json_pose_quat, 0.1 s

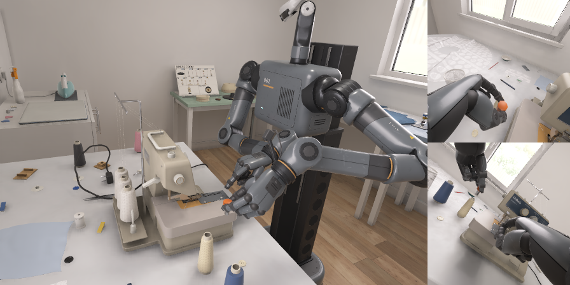R 372 156 841, 42 -3 -91, 91 -6 42, 0, tips 36 78 94, 30 110 120, 6 40 65, -13 37 62. L 513 304 912, 42 -60 -69, -72 -68 15, 6, tips 17 -31 123, 25 -62 124, 6 -45 64, -14 -43 56. Base. Camera 849 767 1312, -47 -79 -38, -87 49 6
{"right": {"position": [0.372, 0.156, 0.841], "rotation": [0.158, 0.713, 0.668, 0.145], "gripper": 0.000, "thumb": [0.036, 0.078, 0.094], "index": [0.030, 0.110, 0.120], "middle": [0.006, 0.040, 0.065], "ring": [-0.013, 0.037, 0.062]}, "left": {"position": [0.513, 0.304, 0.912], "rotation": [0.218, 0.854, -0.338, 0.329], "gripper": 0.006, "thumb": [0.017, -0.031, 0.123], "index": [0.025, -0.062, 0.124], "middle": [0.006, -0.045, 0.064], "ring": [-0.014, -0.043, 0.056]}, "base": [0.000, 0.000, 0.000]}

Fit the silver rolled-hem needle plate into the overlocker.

{"right": {"position": [0.375, 0.155, 0.832], "thumb": [0.035, 0.078, 0.095], "ring": [-0.013, 0.038, 0.060]}, "left": {"gripper": 0.000, "thumb": [0.019, -0.043, 0.120], "index": [0.024, -0.050, 0.120]}}
